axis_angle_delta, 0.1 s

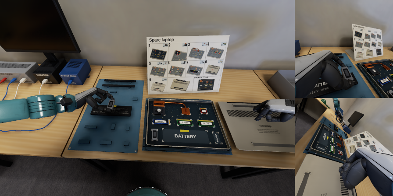R 447 -439 96, 7 12 -99, 50 86 14, 0, tips 21 44 81, 17 47 124, 6 43 75. L 486 180 107, 0 -77 -64, -100 0 0, 29, tips 15 -15 124, 15 -75 125, 6 -44 63. Base. Camera 180 3 528, 63 3 -77, 4 -100 0

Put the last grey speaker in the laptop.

right position: 0.0 0.1 0.0; rotation: -0.55 0.83 -0.09 0.1; thumb: 0.0 0.0 0.0; index: -0.1 0.2 0.1; middle: 0.0 0.0 0.0
left position: -0.2 -0.7 0.0; gripper: 1.4; thumb: 0.1 -1.6 -0.3; index: 0.2 1.6 -0.3; middle: 0.0 0.0 0.0
base: 0.0 0.0 0.0
